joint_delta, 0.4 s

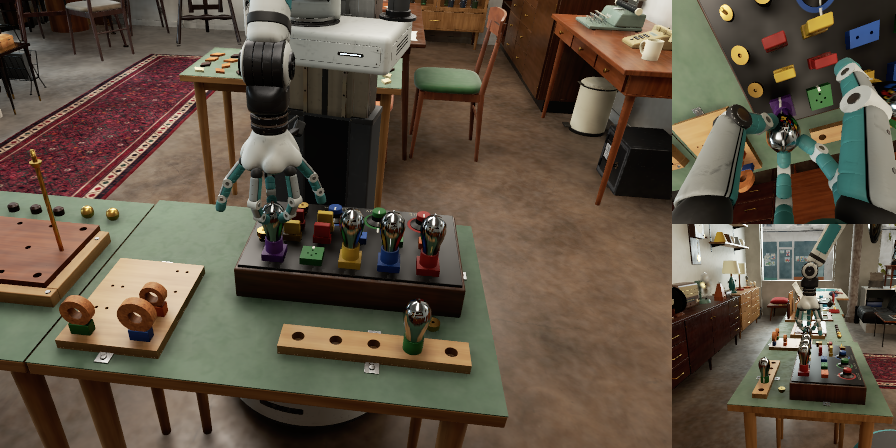R joints -12 38 113 1 29 -17, 531 102 168, 1 1 -100, 88 47 1, 36, tips 0 -25 145, 89 -29 145, 14 21 146, -16 22 146, -89 -29 145. Torso joints 812. Base. Camera 1265 424 633, -82 -23 -53, -29 96 3

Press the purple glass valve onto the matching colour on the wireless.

R501519496502486497485t500528482i501500500m484478485r516478485l500500500 T499
